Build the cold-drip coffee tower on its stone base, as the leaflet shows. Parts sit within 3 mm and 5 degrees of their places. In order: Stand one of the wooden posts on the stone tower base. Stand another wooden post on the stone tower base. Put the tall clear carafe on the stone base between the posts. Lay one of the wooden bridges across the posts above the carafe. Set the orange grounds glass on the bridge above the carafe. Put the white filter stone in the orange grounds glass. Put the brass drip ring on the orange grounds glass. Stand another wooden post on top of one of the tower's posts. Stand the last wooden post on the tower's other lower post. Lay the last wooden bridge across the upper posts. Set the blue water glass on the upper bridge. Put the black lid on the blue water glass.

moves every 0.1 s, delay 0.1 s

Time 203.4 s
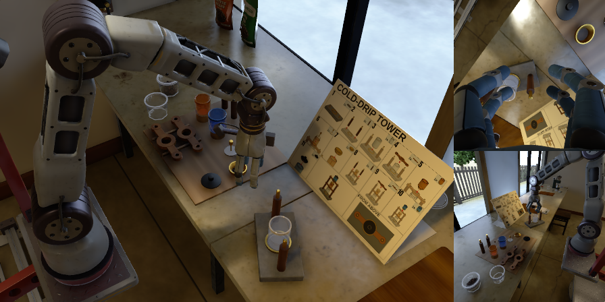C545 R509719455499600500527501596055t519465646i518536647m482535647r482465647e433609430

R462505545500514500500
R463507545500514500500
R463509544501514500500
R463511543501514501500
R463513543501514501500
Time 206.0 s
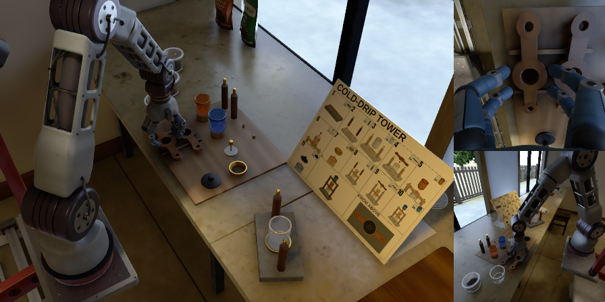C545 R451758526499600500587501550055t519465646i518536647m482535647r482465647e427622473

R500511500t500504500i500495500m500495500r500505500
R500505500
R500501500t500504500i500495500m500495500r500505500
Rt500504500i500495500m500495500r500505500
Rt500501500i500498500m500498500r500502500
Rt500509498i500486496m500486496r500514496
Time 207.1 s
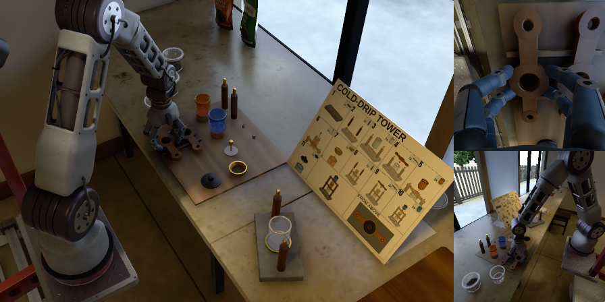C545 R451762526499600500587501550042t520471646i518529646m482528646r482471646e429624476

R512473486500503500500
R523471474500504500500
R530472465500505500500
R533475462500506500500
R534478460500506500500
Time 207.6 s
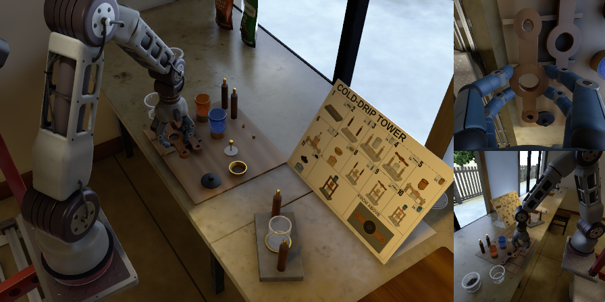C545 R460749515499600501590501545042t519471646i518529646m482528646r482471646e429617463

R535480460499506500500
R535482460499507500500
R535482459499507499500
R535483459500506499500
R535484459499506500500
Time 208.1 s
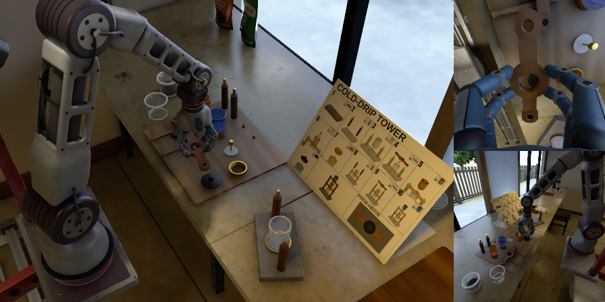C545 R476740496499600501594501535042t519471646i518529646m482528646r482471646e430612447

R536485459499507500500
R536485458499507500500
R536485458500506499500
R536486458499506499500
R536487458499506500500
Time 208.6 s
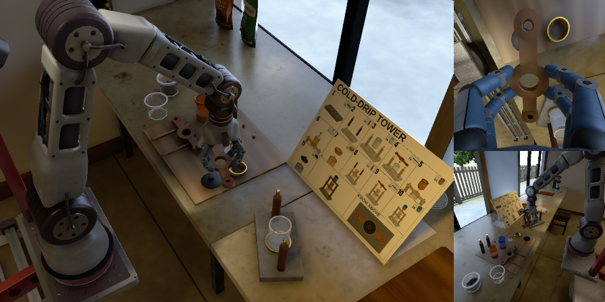C545 R495731472499600501597501523042t519471646i518529646m482528646r482471646e432610436

R536488458499507500500
R536489458500507500500
R536490458499506499500
R536491458499506499500
R536492458499507500500
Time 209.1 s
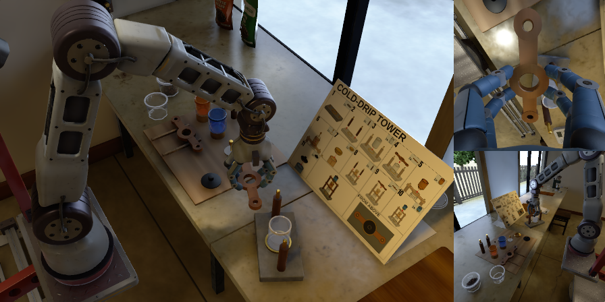C545 R513725450499600501599501512042t519471646i518529646m482528646r482471646e437611430

R536496458500507500500
R534499461500506500500
R525505470499505500500
R517509480499503500500
R508507490
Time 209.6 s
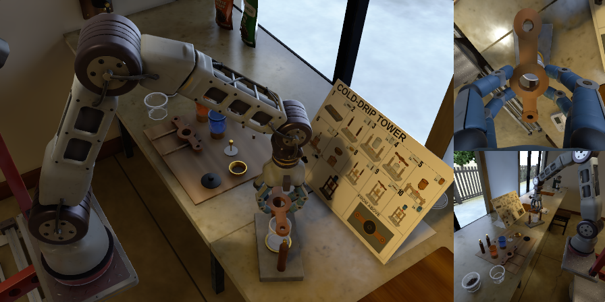C545 R528725431498600501600502501042t519471646i518529646m482528646r482471646e448614424

hold
hold
R500505501500500499500
R500510500
R500516500501500500500
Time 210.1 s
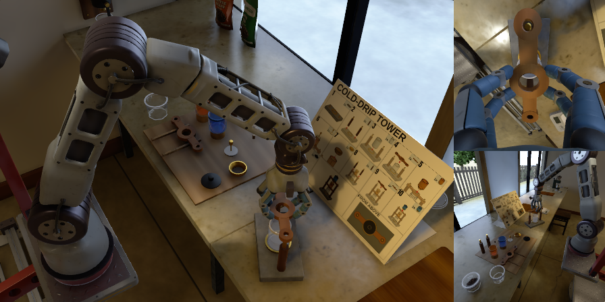C545 R530727430499600501600501501042t519471646i518529646m482528646r482471646e450615424

R499519500
R499520500
R500517500
R500510500
hold
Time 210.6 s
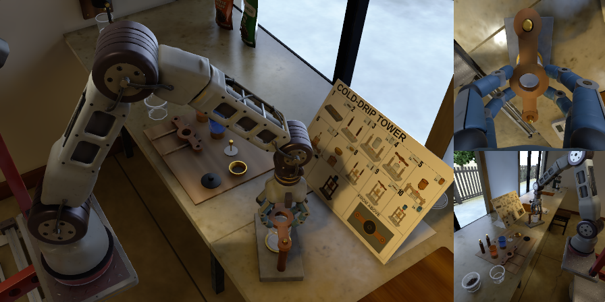C545 R530735430499600501600501501042t519471646i518529646m482528646r482471646e455618424

hold
hold
R501500500t499517495i501476492m501476493r501525492
R501501500t500506498i500491498m500492498r500509498
Rt500499500i500500501m500500501r500500501
Ri500501500m500501500r500499500
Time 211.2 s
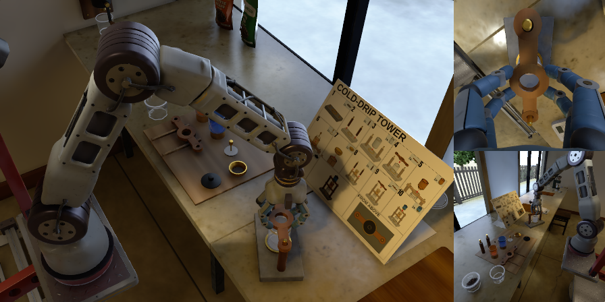C545 R530736430499600501600501501044t519470646i518530646m482529646r482470646e455618424

Rt500499500
Rr500500499
Rt500498500i500502500m500502500r500498500
Rt500496500i500503500m500503500r500496500
Ri500504500m500504500
R500495500t500499500i500501500m500502500r500499500
R500486501t499501500
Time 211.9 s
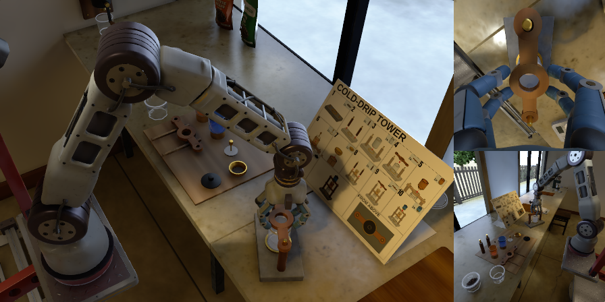C545 R530737430499600501600501501052t519465646i518534646m482533646r482466646e455618424

R496477510
R490474524t499500500
R484476538i500501500m500501500r500499500
R481483547
R479490551
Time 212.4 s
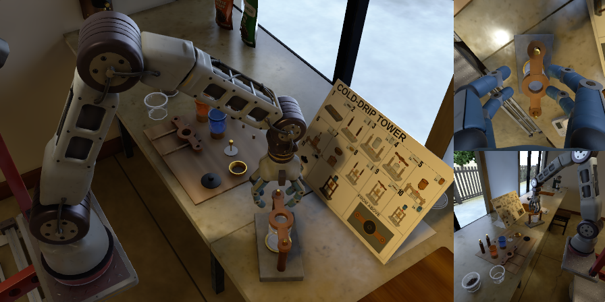C545 R525726441499600501600501501052t518466646i518534646m482534646r482466646e448614426

R478494552500500500500
R478496552
R478497552
R479499552
R479500552
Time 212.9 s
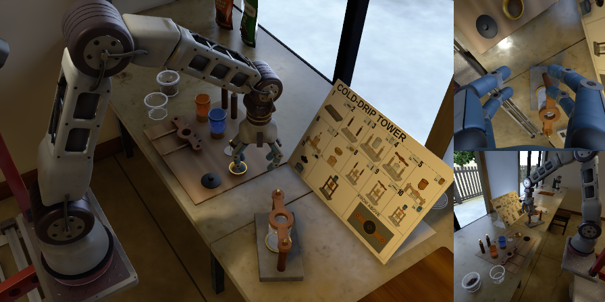C545 R515723467500600501600500501053t518466646i518535646m482534646r482465646e441613435

R478502552
R478502552500500500500
R478503552
R478503552
R478504552
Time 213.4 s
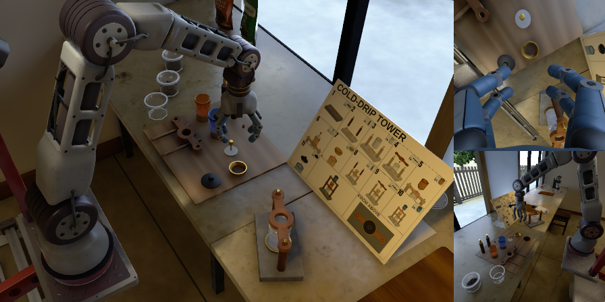C545 R504724494500600500600500501053t518466646i518535646m482534646r482465646e440614445

R478505552
R478506551
R479507551
R479508552
R479508552
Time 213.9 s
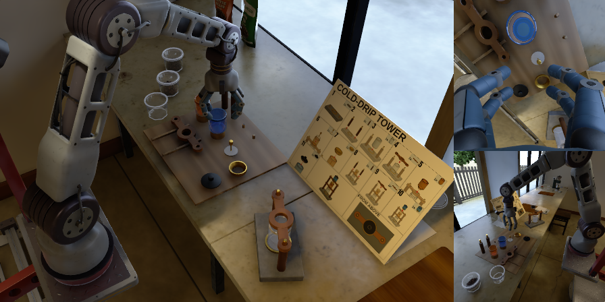C545 R494727521500600500600500501053t518466646i518535646m482534646r482465646e439618458

R478509551
R479511550500500500500
R479513549
R480516548
R483517540
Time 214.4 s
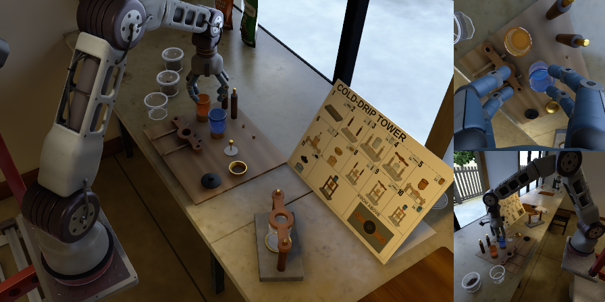C545 R484732547500600500600500501053t518466646i518535646m482534646r482465646e439627474

R488517528
R494513515
hold
R500501501
hold
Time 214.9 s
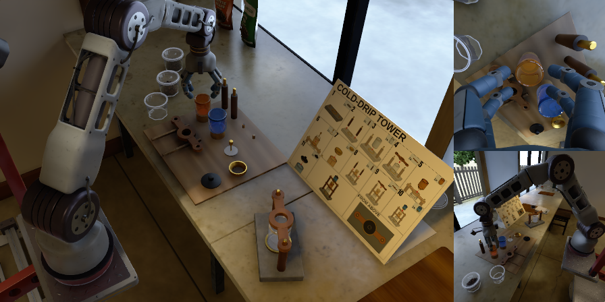C545 R479738557500600500600500501053t518466646i518535646m482534646r482465646e439634484

R500500500
R500505500
R500514499
R501521499
R501523500
R500520500t500503500i500497500m500497500r500503500
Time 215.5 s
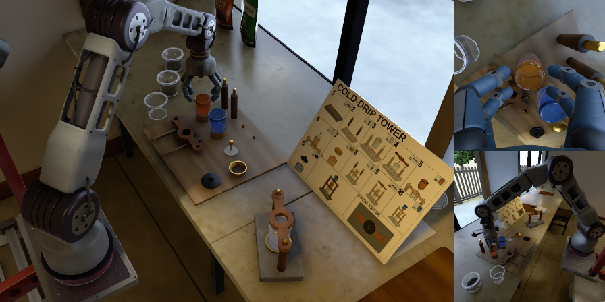C545 R480743557500600500600500501053t518466646i518535646m482534646r482465646e440635485

R499513500t500506500i500494500m500493500r500506500
R500505500t500509500i500490500m500490500r500510500
Rt500501500i500499500m500499500r500501500
Rt500505500i500492499m500492499r500508499
Rt500510498i500485496m500485496r500515496
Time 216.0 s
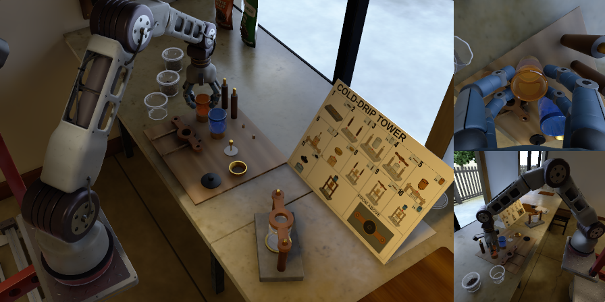C545 R480749557500600500600500501040t518472646i518528646m482528646r482472646e441637487

Rt500518495i500475492m500474492r500525492
Ri500477492
Rm500478492
R500494500
R500484500
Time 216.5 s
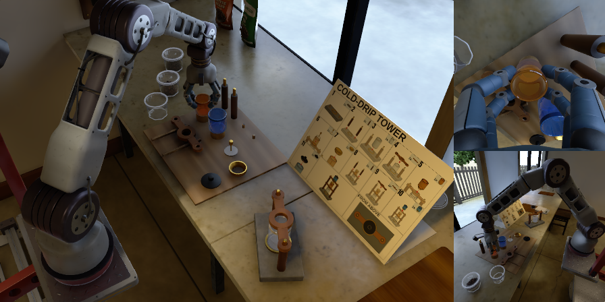C545 R480749557500600500600500501035t519474646i518525646m482524646r482475646e441637487

R501469496
R504456490
R509450480
R514454469
R517462459
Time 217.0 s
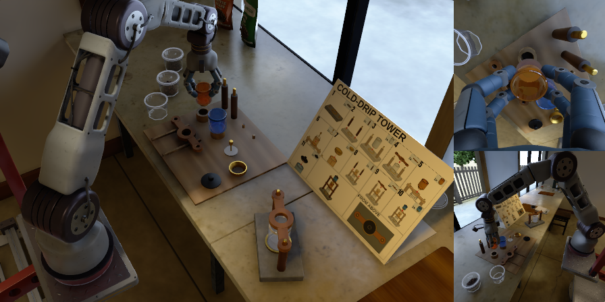C545 R481735555500600500600500501035t519474646i518525646m482524646r482475646e439630480

R520469453
R521475450
R522479448
R522482447
R523485446
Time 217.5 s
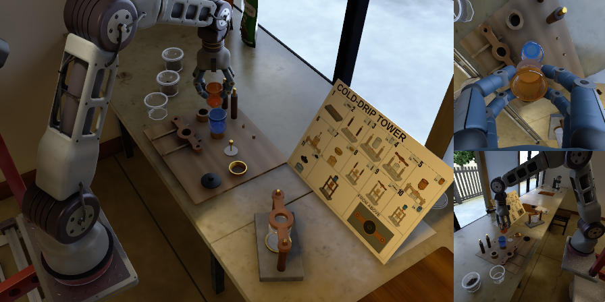C545 R491717529500600501600500501034t519474646i518525646m482524646r482475646e437619461

R523488445
R523490445
R523492445
R523494445
R523496445
